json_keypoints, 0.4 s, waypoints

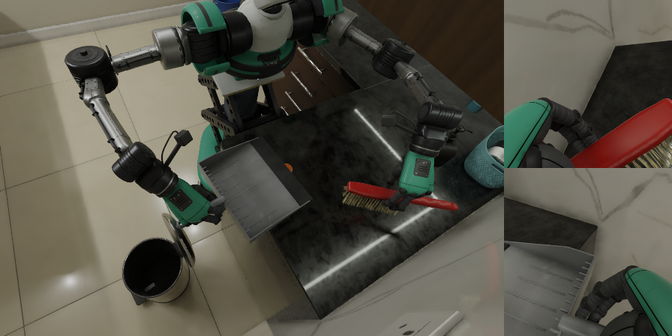R 504 -373 958, -7 51 -86, 99 14 0, 16, tips 16 31 124, 23 62 126, 7 62 125, -10 43 56, -22 42 50. L 689 33 987, 2 -2 -100, -78 63 -3, 30, tips 15 -23 124, 24 -68 125, 6 -68 125, -10 -43 56, -22 -42 51. Camera 735 -469 1573, -39 32 -86, 48 87 11
{"right": {"points": [512.8, -434.2, 1060.4, 486.4, -375.5, 957.5, 522.2, -370.6, 957.5], "thumb": [15.7, 30.7, 124.1], "index": [23.3, 62.0, 125.6], "middle": [6.8, 61.6, 125.2], "ring": [-10.1, 43.3, 55.6], "little": [-21.9, 42.0, 50.4]}, "left": {"points": [686.3, 35.3, 1107.3, 669.0, 48.9, 986.7, 708.0, 17.4, 987.9], "thumb": [15.1, -23.0, 124.4], "index": [23.7, -68.0, 125.2], "middle": [6.0, -68.2, 125.5], "ring": [-10.3, -42.9, 55.8], "little": [-21.8, -41.8, 50.6]}}

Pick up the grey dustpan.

{"right": {"points": [516.9, -443.6, 1045.7, 499.8, -400.6, 934.4, 521.1, -397.5, 934.4], "thumb": [18.4, 56.9, 113.7], "index": [21.3, 47.2, 120.3], "middle": [5.7, 48.1, 119.3], "ring": [-10.2, 43.6, 55.5], "little": [-21.7, 42.0, 50.6]}, "left": {"points": [630.6, 29.9, 1104.4, 623.4, 40.1, 983.8, 643.5, 11.0, 985.3], "thumb": [17.3, -52.0, 115.4], "index": [21.5, -53.3, 121.1], "middle": [5.5, -53.5, 120.1], "ring": [-10.5, -43.2, 55.5], "little": [-21.2, -40.9, 51.1]}}
